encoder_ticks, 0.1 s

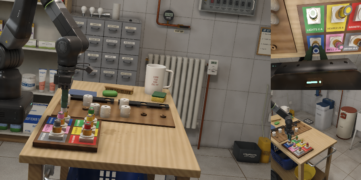R joints 33 29 105 0 46 -34, 352 -271 945, 0 0 -100, 1 -100 0, 22. Torso joints 476. Base. Camera 502 -1957 1447, 7 97 -24, 99 -4 10
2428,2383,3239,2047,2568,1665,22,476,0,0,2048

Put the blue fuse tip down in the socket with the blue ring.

2428,2389,3242,2047,2558,1665,0,476,0,0,2048
